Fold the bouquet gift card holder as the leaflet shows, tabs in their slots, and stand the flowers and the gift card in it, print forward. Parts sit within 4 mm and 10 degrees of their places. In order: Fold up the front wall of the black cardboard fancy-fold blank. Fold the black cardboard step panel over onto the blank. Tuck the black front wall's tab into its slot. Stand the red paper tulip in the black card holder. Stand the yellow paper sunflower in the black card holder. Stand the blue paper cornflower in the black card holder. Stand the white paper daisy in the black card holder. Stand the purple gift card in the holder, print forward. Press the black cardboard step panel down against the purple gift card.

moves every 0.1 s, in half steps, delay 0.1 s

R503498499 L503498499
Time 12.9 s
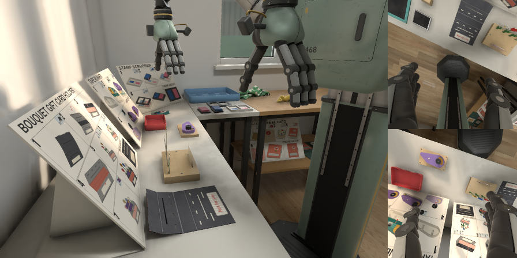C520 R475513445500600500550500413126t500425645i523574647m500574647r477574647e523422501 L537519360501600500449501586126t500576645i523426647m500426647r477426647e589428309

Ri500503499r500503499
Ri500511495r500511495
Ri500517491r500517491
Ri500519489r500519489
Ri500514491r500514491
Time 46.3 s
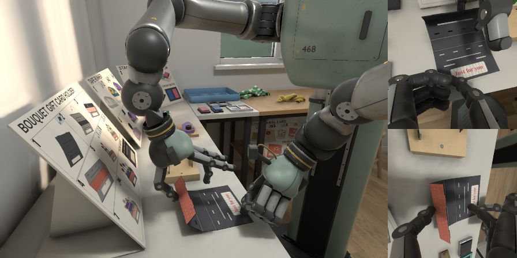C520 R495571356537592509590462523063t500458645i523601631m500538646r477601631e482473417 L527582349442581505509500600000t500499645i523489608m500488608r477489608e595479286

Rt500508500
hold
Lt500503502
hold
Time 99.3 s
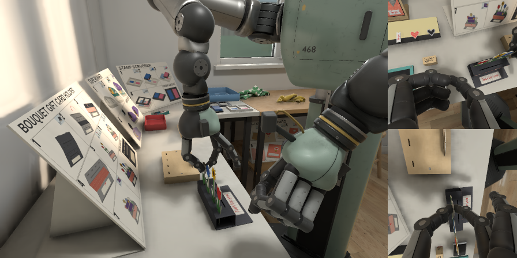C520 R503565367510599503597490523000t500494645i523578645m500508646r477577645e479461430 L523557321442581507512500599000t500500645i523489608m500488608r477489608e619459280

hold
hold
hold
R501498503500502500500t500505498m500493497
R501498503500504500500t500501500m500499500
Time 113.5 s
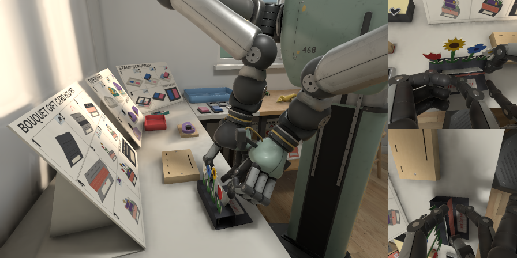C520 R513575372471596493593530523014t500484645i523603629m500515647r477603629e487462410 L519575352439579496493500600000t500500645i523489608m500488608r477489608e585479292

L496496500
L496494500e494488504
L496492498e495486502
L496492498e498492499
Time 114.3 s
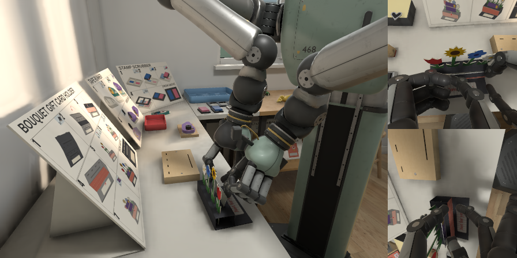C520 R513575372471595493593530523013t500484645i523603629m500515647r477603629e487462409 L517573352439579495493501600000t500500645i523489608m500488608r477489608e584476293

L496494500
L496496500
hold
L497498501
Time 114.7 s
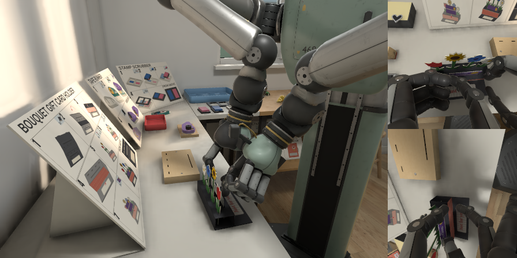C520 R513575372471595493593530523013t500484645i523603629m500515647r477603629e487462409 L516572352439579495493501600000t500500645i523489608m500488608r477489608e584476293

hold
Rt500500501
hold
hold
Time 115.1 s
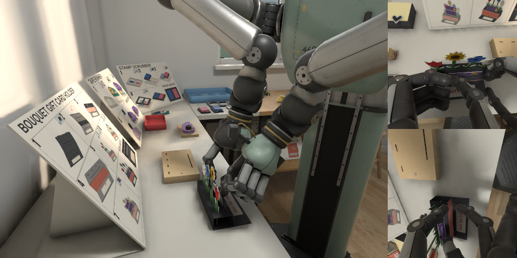C520 R513575372471595493593530523013t500484645i523603629m500515647r477603629e487462409 L516572352439579495493501600000t500500645i523489608m500488608r477489608e584476293

R501506503
hold
hold
L503502499502504501500
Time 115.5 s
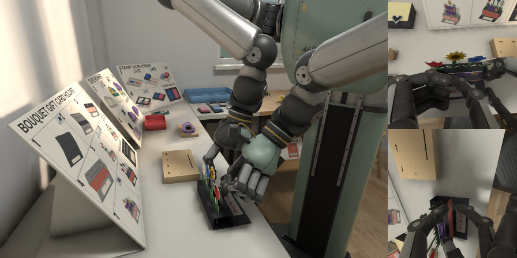C520 R513575372471595493593530523014t500484645i523603629m500515647r477603629e487462409 L516572352439579495493501600000t500500645i523489608m500488608r477489608e584476293

L503506499502506501500
L503504499
L502500501500502500500
L497496501
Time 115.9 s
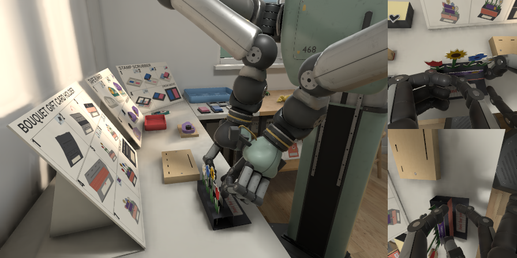C520 R513575372471595493593530523014t500484645i523603629m500515647r477603629e487462409 L516573351438579498496500600000t500500645i523489608m500488608r477489608e586477292

L496492500
L496494500
hold
hold
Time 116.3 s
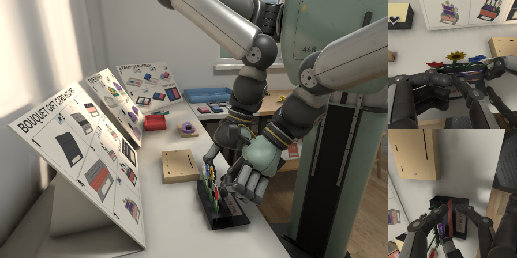C520 R513575372471595493593530523014t500483645i523603629m500515647r477603629e487462409 L516572351439579498496500600000t500500645i523489608m500488608r477489608e586476292

Rt500501500
hold
Lt500499499
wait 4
L502502501499502502500
Rt500501499 L502504501497506501500
L502504501t500501501
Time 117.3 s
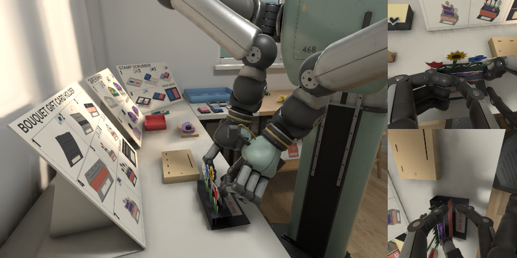C520 R513575372471595493593530523014t500484645i523603629m500515647r477603629e487462409 L516573351438578499498500600000t500499644i523489608m500488608r477489608e586476291

hold
L498496499
L496492500
L496494500
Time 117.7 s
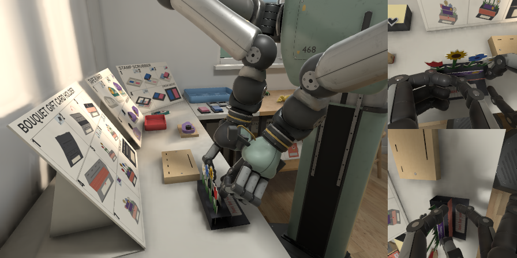C520 R513575372471595493593530523014t500483644i523603629m500515647r477603629e487462410 L515573351438579499499501600000t500500645i523489608m500488608r477489608e586476291

L497498501
hold
Rt500502501
hold
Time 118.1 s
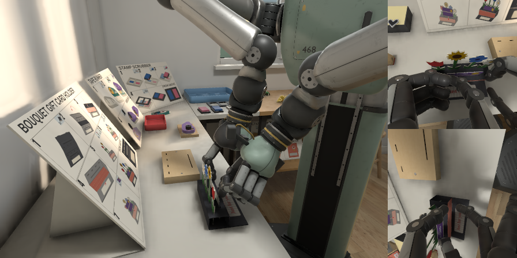C520 R513575372471595493593530523013t500484645i523603629m500515647r477603629e487462410 L515572351438579499499501600000t500500645i523489608m500488608r477489608e586476292

hold
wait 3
Rt500502500 L502502501503504499500
L502504501503508499500
L502504501
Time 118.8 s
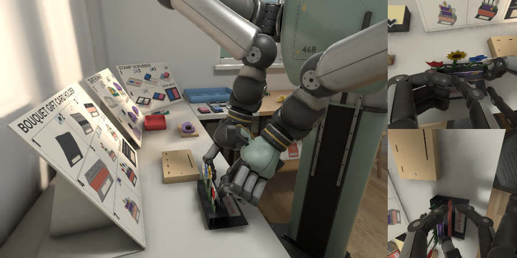C520 R513575372471595492593530523013t500484645i523603629m500515647r477603629e487462410 L515573351439579501502500600000t500500645i523489608m500488608r477489608e588476290

hold
L497496501
L493492501
hold
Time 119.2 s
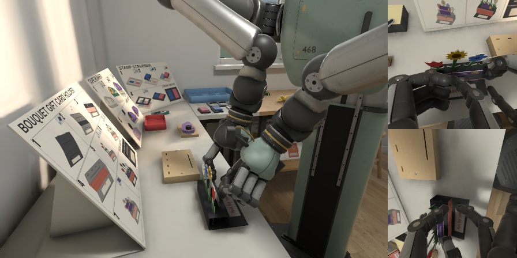C520 R513575372471595493593530523013t500484645i523603629m500515647r477603629e487462410 L514573351439579502502500600000t500500645i523489608m500488608r477489608e588476290

L497496501
hold
Rt500502499
hold
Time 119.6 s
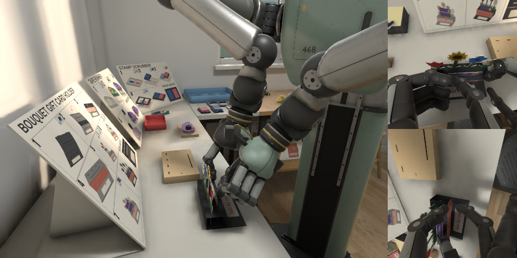C520 R513575372471595493593530523013t500484645i523603629m500515647r477603629e487462410 L514572351439579502502499600000t500500645i523489608m500488608r477489608e588476290

Lt500499499
hold
hold
hold
R503498504 L509498500500506500500
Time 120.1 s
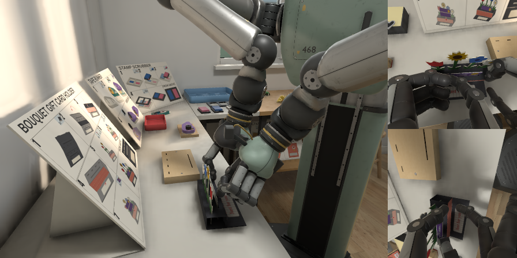C520 R513575372471595493593530523013t500484645i523603629m500515647r477603629e487462410 L514572351438579502502499600000t500499644i523489608m500488608r477489608e588476290

R502492505 L517496497498510499500t500501500
R502480514501500494500t500501500 L527492480497508501500
R503472526502500490500t500499501 L534486461499504502500t500501501
R497468539504500486500 L533482445500506500500
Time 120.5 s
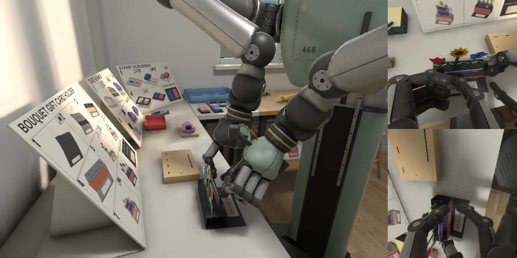C520 R513573374474596493594527523012t500485644i523603629m500515647r477603629e485460415 L518571348439579504507500600000t500500644i523489608m500488608r477489608e596474286

R489468546504500482500 L525480437501512498500
R478470552506500478500 L516480428500516496500
R467472555506500478500 L513480426500518496500
R462474557507500477500 L513480426499518497500
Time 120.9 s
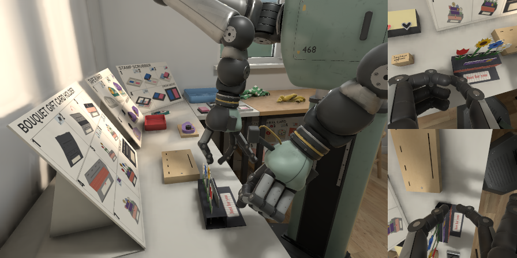C520 R510566384487599497596513524013t500484645i523603629m500515647r477602629e479457437 L523567333441580510516500599000t500500645i523489608m500488608r477489608e613470279

R465474556506500478500 L514480429499516497500
R479484534504500486500 L509488458499510497500
L502496486
R500498500 L501500498
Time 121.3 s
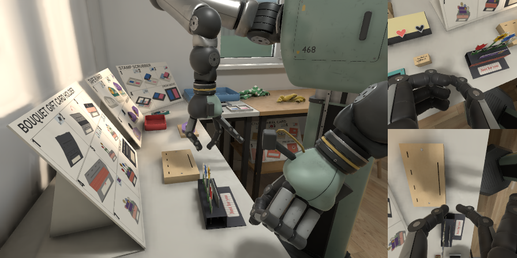C520 R505562393501600499597500524013t500484645i523603629m500515647r477602629e477457453 L525564322443581515526500597000t500500645i523489608m500488608r477489608e622468277

hold
hold
hold
hold
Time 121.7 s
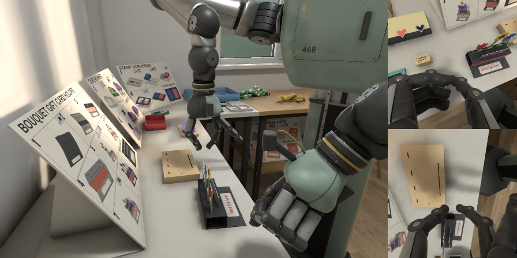C520 R505562393500600500597500524013t500484645i523603629m500515647r477602629e477457452 L524564322443581515526500597000t500500645i523489608m500488608r477489608e622468277

hold
hold
hold
hold
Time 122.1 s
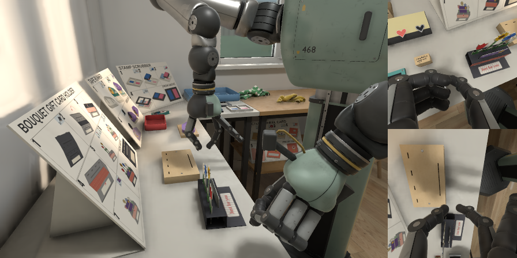C520 R505562393500600500597500524013t500484645i523603629m500515647r477602629e477457452 L524564322443581515526500597000t500500645i523489608m500488608r477489608e622468277

hold
hold
hold
hold
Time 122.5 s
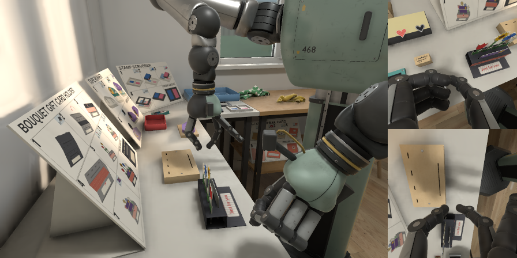C520 R505562393500600500597500524013t500484645i523603629m500515647r477602629e477457452 L524564322443581515526500597000t500500645i523489608m500488608r477489608e622468277

done
